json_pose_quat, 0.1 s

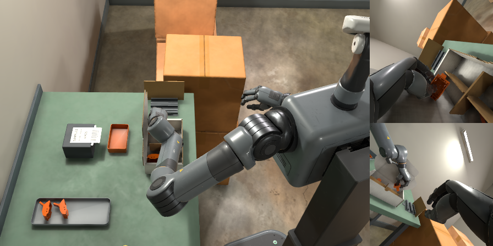R 420 36 205, 53 43 -73, 42 62 66, 14, tips 17 31 124, 25 62 124, 6 62 124, -13 40 67. L 520 378 93, 35 23 -91, -84 51 -19, 4, tips 18 -38 122, 25 -61 125, 6 -58 124, -14 -43 56. Base. Camera -468 654 1332, 60 -24 -77, -35 -94 3
{"right": {"position": [0.420, 0.036, 0.205], "rotation": [0.193, 0.305, 0.880, 0.309], "gripper": 0.014, "thumb": [0.017, 0.031, 0.124], "index": [0.025, 0.062, 0.124], "middle": [0.006, 0.062, 0.124], "ring": [-0.013, 0.040, 0.067]}, "left": {"position": [0.520, 0.378, 0.093], "rotation": [0.213, -0.495, 0.842, 0.011], "gripper": 0.004, "thumb": [0.018, -0.038, 0.122], "index": [0.025, -0.061, 0.125], "middle": [0.006, -0.058, 0.124], "ring": [-0.014, -0.043, 0.056]}, "base": [0.000, 0.000, 0.000]}

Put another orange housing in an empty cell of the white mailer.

{"right": {"ring": [-0.013, 0.040, 0.066]}, "left": {"position": [0.521, 0.378, 0.092], "rotation": [0.222, -0.502, 0.836, 0.010], "gripper": 0.000, "thumb": [0.018, -0.044, 0.121], "index": [0.025, -0.058, 0.124], "middle": [0.006, -0.052, 0.122]}}
